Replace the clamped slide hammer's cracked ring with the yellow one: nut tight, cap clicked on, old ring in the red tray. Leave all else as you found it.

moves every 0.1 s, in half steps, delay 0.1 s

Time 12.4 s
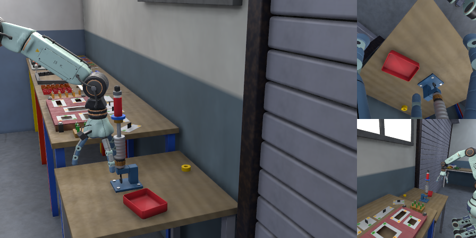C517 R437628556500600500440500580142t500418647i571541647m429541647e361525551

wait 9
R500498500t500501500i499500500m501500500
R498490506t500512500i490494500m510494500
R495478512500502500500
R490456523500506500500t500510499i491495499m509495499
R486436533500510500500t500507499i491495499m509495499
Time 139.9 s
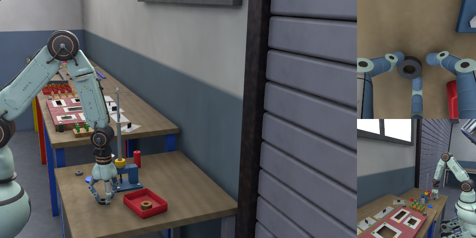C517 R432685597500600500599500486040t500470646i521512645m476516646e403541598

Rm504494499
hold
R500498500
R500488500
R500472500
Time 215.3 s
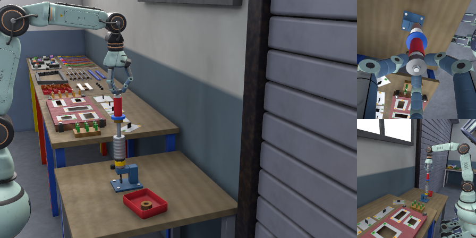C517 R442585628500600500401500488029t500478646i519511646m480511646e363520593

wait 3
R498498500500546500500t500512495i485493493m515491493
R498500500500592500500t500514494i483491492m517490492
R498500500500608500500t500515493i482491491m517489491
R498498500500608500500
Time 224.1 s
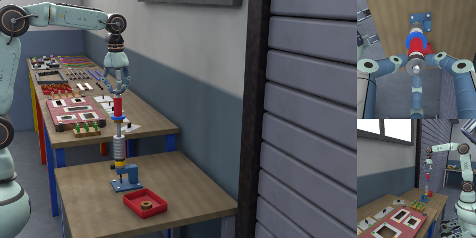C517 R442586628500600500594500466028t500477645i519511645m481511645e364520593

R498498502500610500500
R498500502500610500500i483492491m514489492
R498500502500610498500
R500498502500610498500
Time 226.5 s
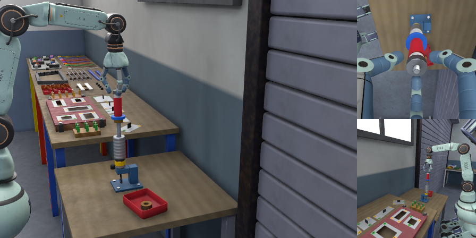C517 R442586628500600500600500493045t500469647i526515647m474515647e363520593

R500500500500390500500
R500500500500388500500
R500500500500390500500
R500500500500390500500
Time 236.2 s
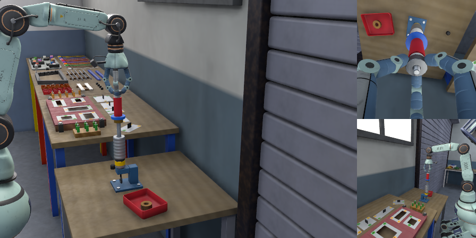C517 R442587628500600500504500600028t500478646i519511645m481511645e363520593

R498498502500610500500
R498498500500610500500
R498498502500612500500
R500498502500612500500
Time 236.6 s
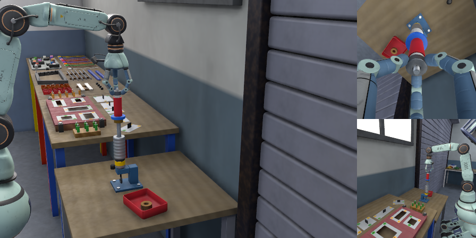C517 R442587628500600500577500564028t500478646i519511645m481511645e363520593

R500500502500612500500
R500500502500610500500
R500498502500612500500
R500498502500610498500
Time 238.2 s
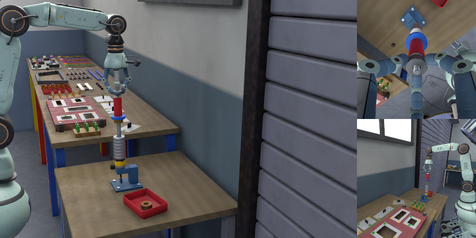C517 R442587628500600500421500439029t500478646i520511646m481511645e364520593

R500500500500416500500t500495500i504502500m496502500
R500500500500398500500t500493500i506503500m494503500
R500500500500396500500i504502501m495503501
R500500500500394500500
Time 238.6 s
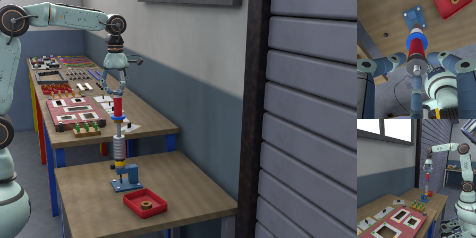C517 R442587628500600500460500408039t500472646i524514646m477514646e363520593

R500500500500396500500
R500500500500396502500
R500500500500394502500
R500500500502396500500
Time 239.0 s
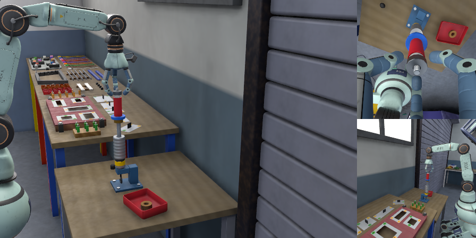C517 R442587628500600499538499408045t500469646i526515647m474516646e364520593

R500500500502394500500
R500500500500396500500
R500500500500394500500
R500500500500396500500
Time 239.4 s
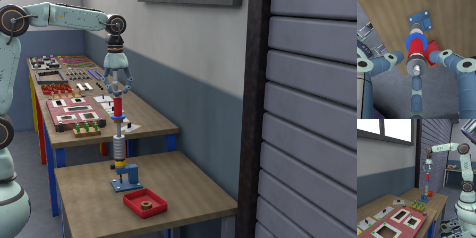C517 R442587628500600500593500462045t500469646i526515647m474516646e363520593

R500500500500394500500
R500500500500396500500
R500500500500396500500
R500500500500396500500
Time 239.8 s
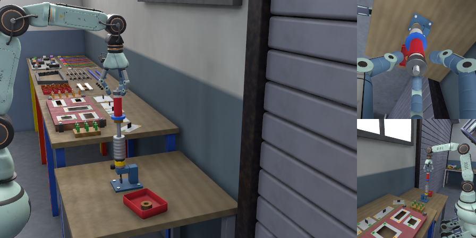C517 R442587628500600500592500539045t500469646i526515647m474516646e363520593

R500500500500396500500
R500500500500396500500t500504499i494497498m505497498
R500500500500404500500t500504500i496498500m504498500
R500500500500440500500t500511500i491495500m509494500
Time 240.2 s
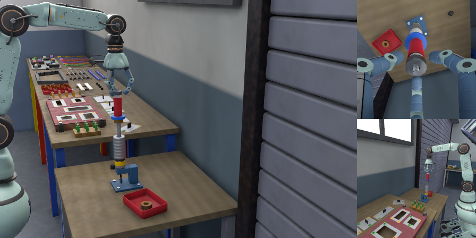C517 R442587628500600500537500593044t500470646i525515646m475515646e363520593

Rt500503501i500500501m500499501
Rt500505499i493496498m506496498
Rt500509496i487492494m512493494
R500500500t500514493i482489490m518490490
Rt500511495i486492493m514492493
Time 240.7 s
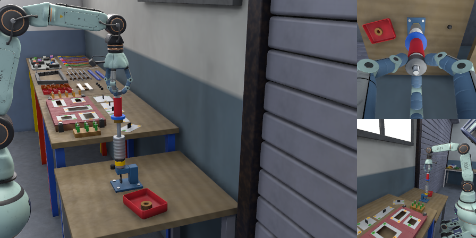C517 R442587628500600500512500599029t500477646i519511646m481511646e363520593

R500498500500508500500
R500498500500536500500t500517492i478488487m521487488
R500498500500568500500t500519491i476487485m523486486
R500498500500582500500m523486485
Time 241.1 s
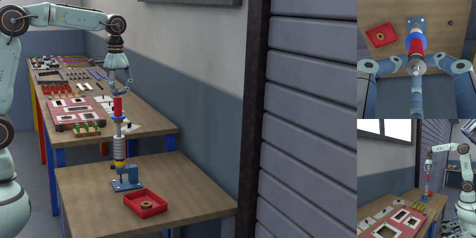C517 R442587628500600500530500595027t500478645i518510646m482511645e363520593

R500498500500584500500t500519490
R498498500500586500500i476486485
R498498500500586500500
R500498500500586500500t500520490i474485483m525484484
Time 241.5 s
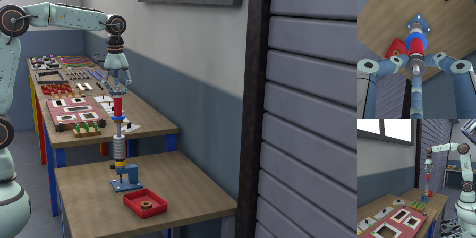C517 R442587628500600500581500558027t500478645i518511645m481511645e363520593

R498498500500584500500t500523488i471483480m528482481
R498498500500584500500t500522488i472484480m527483481
R498498500500582500500t500519490i474485483m525484484
R498498500500568500500t500522488i471483479m528482480
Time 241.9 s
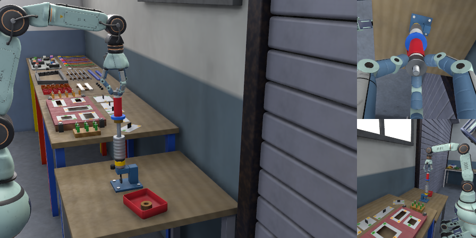C517 R442587628500600500600500499027t500478645i518511645m481511645e363520593

R498498500500548500500t500525486i468481476m531481477
R498498500500540500500t500526485i467480474m533480475
R498498500500538500500
R498498500500536500500
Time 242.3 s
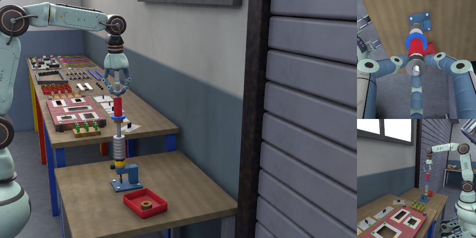C517 R442587628500600500592500462026t500479645i518511645m482511645e363520593

R498498500500536502500
R498498500500538502500
R498498500500538500500
R498498500500538500500
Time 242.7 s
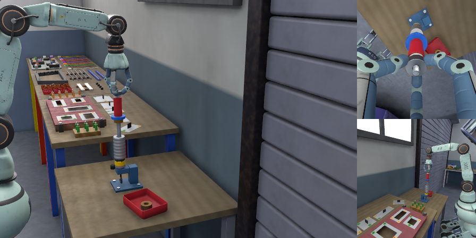C517 R442587628500600500578500438026t500479645i518510645m482511645e364520593

R498498502500538500500
R498498502500538500500
R498498500500536500500
R498498502500536500500i466482474m531479475
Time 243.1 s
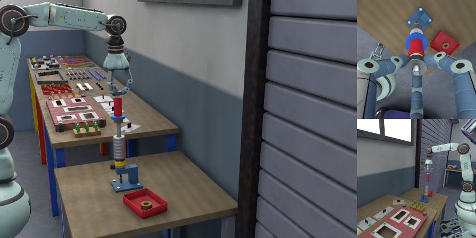C517 R442587628500600500557500418026t500479645i518510645m482511645e363520593

R498498502500538500500
R498496502500538500500
R498496502500538500500
R498498502500538500500
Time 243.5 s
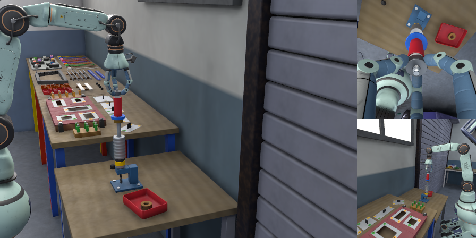C517 R442587628500600500532500405026t500479645i519510645m482512645e363520593

R500498502500538500500
R500496502500538500500i465483473m530477475
R500496502500538500500
R500498502500540500500
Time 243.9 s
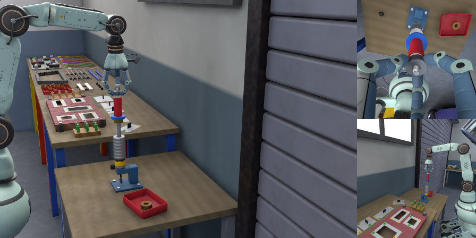C517 R442587628500600500504500400026t500479645i519509645m483512645e363520593

R500498502500538500500
R500496500500528500500
R500496500500518500500i463486473m528475476
R500498500500516500500m527473475
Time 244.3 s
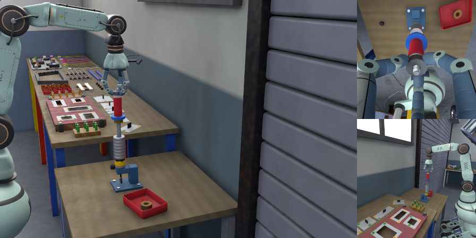C517 R442587628500600500481500402027t500478645i520507645m484514645e364520593

R498498502500514500500
R498496502500514500500i463489474m527472475
R498496502500514500500
R498496502500514500500i462491474m526470475
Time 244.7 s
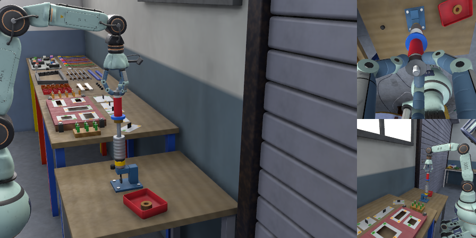C517 R442587628500600500472500404026t500479645i520506645m485515645e364520593

R498496502500514500500
R498496502500514500500i461492474m525468474
R498496502500514500500
R498496502500514500500t501526485i461494474m524467474
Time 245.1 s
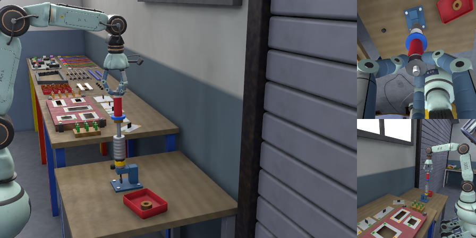C517 R442587628500600500463500407026t500479645i520506645m485515645e364520593

R498496502500514500500
R498500500500498500500t501526485i460495475m524466474
hold
Rt501526485i461494475m523465474
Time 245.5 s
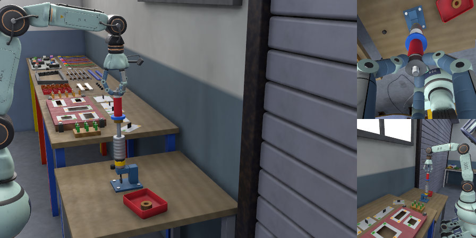C517 R442587628500600500461500408026t500478645i517510645m484514645e364520593

Rt501527484i467487476m524466473
hold
Rt501520490i477489485m522475481
R498500506500500500500t500506498i492497497m506493497
R498500506500498500500t500499500i501501500m499501500
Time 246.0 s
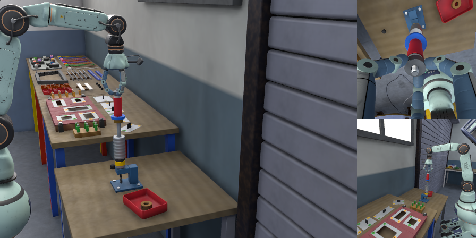C517 R442587628500600500462500408026t500477645i514513644m484514645e363520593

R500500506500496500500t500497500i502502500m497501500
R500500506500496500500t500496500i502502500m496500500
hold
Rt500499500i500500499
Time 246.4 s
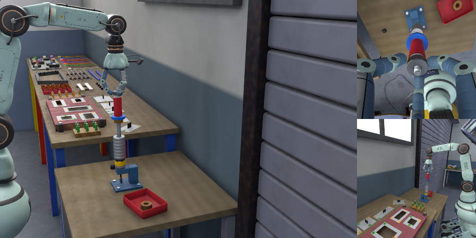C517 R442587629500600500464500407035t500474645i518517645m481516645e364520593

Rt500501500i499499499m499500500
hold
R498498500
R498488500i498498499
R500470500
R502448502
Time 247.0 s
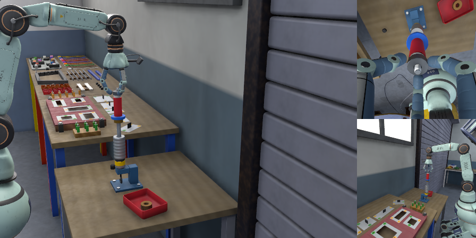C517 R442586629500600500464500407035t500474645i519517645m479516645e363520593

R502438504500498500500t500498501i505496501m497498501
R501452512t500504499i498493499m505493498
R502478524500496502500t500499501i504498502m499498501
R505510542500494502500t500508498i492494497m509494496
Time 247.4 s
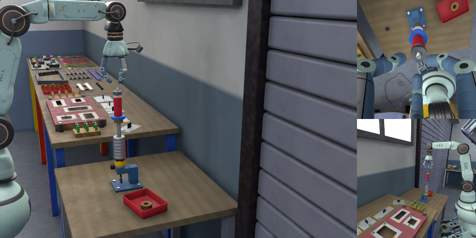C517 R442575630500600500465500406034t500474646i520512645m479513646e364520593

R504538558500492500500t500498501i505502502m496502502
R500562564500488500500
R494578562500486500500
R490588556500486500500t500498501i503502501
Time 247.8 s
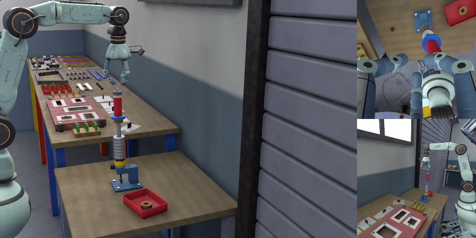C517 R443582641500600500471500404032t500475646i520511646m480512646e369522597

R487594549502486500500
R483596543502488500500
R484596537502488498500
R482598535500486498500
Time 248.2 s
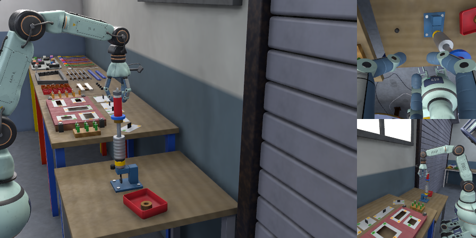C517 R440602652499600499481499402037t500473647i523513646m477513647e373524602

R480600533500486500500
R480600531502488500500
R480596531502488500500
R480596529500488500500
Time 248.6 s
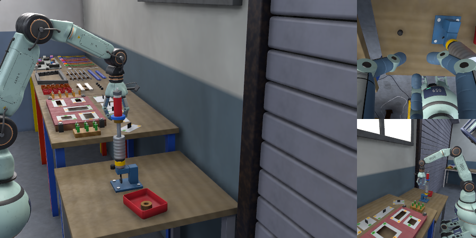C517 R436624660500600499491499400037t500473647i523513646m477513647e377528607

R480600531500488500500
R480598531502488500500
R480598529502488500500
R480598529502486500500
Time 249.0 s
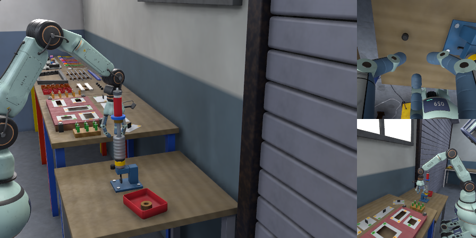C517 R432646667499600499501499400037t500473647i523513646m477513647e383534616

R480596529502488498500
R485594523500490498500
R489582515500494500500
R496560508
